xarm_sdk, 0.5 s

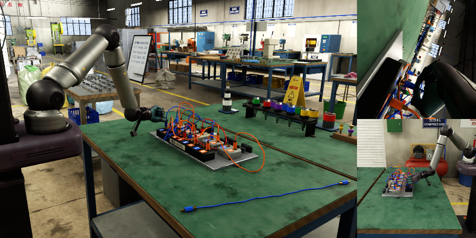R 655 221 93, 90 -29 -32, 31 95 1, 0, tips 16 38 106, 19 54 108, 7 45 62, -10 43 56, -22 42 51. Base. Camera -91 -1014 510, 53 80 -27, 84 -55 0
arm.set_servo_cartesian([655.0, 221.4, 93.0, 178.7, 71.2, 160.6])
arm.set_gripper_position(0)
arm.move_thumb(16.4, 37.5, 106.0)
arm.move_index(18.8, 53.9, 107.8)
arm.move_middle(6.7, 44.7, 62.4)
arm.move_ring(-10.1, 43.0, 55.8)
arm.move_little(-22.2, 41.8, 51.2)
base.move(0.0, 0.0, 0.0)

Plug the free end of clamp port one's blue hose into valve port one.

arm.set_servo_cartesian([650.3, 218.8, 88.9, 179.7, 70.5, 161.5])
arm.set_gripper_position(4)
arm.move_thumb(21.4, 61.5, 88.6)
arm.move_index(24.8, 30.0, 89.1)
arm.move_middle(6.7, 44.7, 62.8)
arm.move_ring(-10.2, 42.7, 56.0)
arm.move_little(-21.9, 41.8, 51.3)
base.move(0.0, -0.1, 0.0)
